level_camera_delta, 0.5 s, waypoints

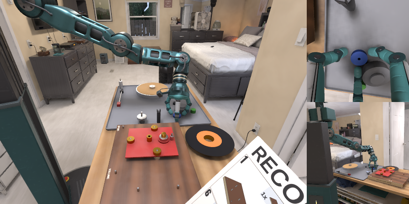R 109 403 635, 0 100 0, 18 0 98, 50, tips 0 -33 152, 29 17 153, -29 17 152. Base. Camera 423, 0 47 88, 100 1 0

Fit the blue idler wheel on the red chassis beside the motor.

R501500500500501499491t500505500i497498500m503498500 B500500500
